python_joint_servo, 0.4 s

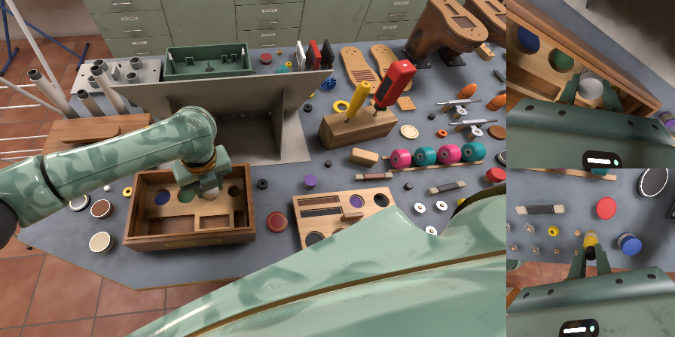R joints -37 37 71 93 100 -128 -3, 80 -678 88, 0 0 -100, 0 -100 0, 18. L joints 71 5 -93 88 97 -102 117, 396 -39 45, 0 1 -100, 1 -100 -1, 41. Torso joints 350. Base. Head -25 60. Camera 123 -29 570, 46 -21 -86, -42 -91 0
right.servo_j([-0.649, 0.640, 1.231, 1.618, 1.743, -2.226, -0.048])
right.gripper.move(0.018)
left.servo_j([1.246, 0.087, -1.627, 1.528, 1.694, -1.780, 2.044])
left.gripper.move(0.041)
torso.move(0.350)
base.move(0.000, 0.000, 0.000)
head.move(-0.432, 1.039)

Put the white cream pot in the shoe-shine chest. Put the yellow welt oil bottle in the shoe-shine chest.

right.gripper.move(0.012)
left.servo_j([1.235, 0.084, -1.630, 1.515, 1.679, -1.770, 2.033])
left.gripper.move(0.035)
